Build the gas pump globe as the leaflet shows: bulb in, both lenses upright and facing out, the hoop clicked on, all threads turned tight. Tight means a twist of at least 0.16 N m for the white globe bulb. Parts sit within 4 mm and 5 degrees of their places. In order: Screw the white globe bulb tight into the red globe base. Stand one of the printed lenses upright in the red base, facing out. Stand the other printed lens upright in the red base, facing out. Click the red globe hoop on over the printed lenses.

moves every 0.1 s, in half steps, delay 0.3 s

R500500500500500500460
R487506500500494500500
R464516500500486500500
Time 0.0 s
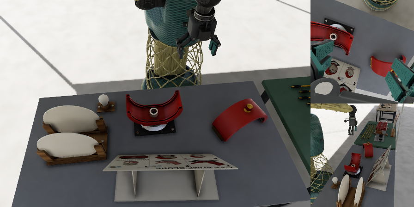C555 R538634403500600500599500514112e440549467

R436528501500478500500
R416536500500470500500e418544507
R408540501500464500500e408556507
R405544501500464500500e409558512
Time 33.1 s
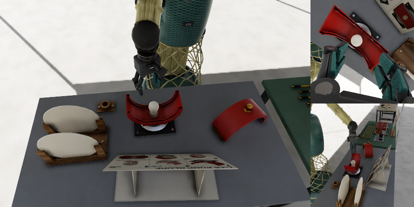C555 R491655383500600500414500449069e505531483

R410488447500462500500e412520464
R404492445500462500500e411526461
R402496443499462502500e411532461
R404496445499462502500e414534463
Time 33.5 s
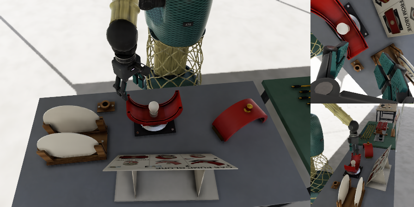C555 R474649372500600500432500427069e487532478

R404494445499462502500e417538463
R405494443499464502500e422542464
R405494443499462502500
R404496445499462502500
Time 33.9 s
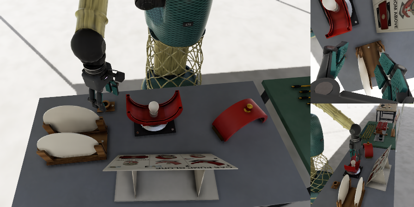C555 R453648360500600500456501410069e468538470

R404494445497462500500
R405494446497462500500
R411496448499464502500e441562461
R433506460499472502500
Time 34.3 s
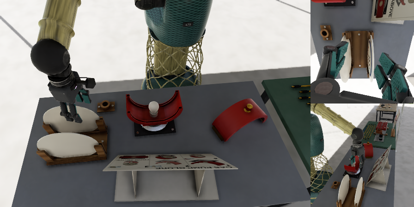C555 R432647348500600501483501401069e451548462

R459512475499480502500
R485506490499488502500
R498498499
hold
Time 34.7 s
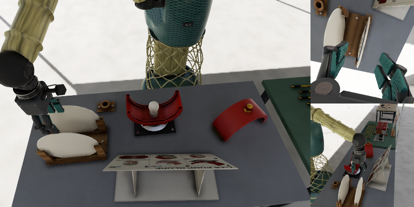C555 R414648338500600500507500400069e439561454

hold
hold
hold
R504498501
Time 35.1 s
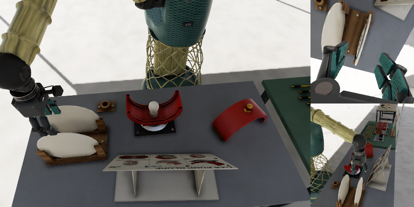C555 R413648337500600500511500401069e437563453

R506498499
hold
hold
R502498501
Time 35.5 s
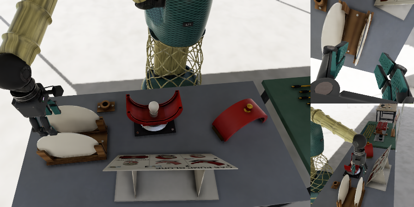C555 R413648337500600500511500401069e437563453

hold
R500512503500500500460
R498538503500500500460
R495560503500500500460
R496572502500500500471
R497566500
